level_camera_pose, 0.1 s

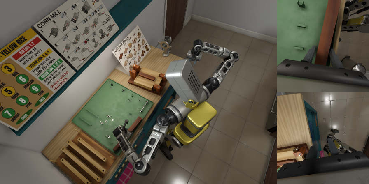R 357 1062 861, -1 100 0, 90 1 -43, 34. L -195 1247 339, 21 94 27, 78 0 -62, 48. Base. Camera 1279, -8 87 49, 100 9 0
R589766465499600500590501457034 L451812335521594527578500438048 B500500500

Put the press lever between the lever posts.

L451812335521594526578500438008
